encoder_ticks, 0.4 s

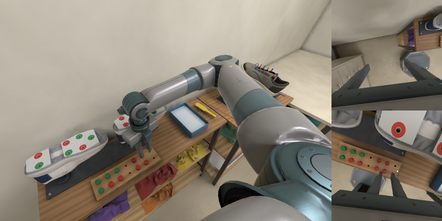R joints 81 40 -95 129 78 -86 77, 450 -156 90, 0 -1 -100, 22 -98 0, 30. L joints 134 86 -117 115 100 -104 30, 427 533 296, 0 0 -100, 0 -100 0, 128. Torso joints 728. Base. Head -33 44. Camera 123 -44 649, 60 -40 -69, -55 -83 0
2973,2505,967,3520,2936,1066,2927,30,3570,3022,722,3352,3188,862,2384,128,728,0,0,2048,1667,2544

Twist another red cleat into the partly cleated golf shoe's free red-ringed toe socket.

2910,2491,913,3499,2838,1113,2893,30,3571,3021,723,3351,3189,861,2385,128,727,0,0,2048,1667,2545
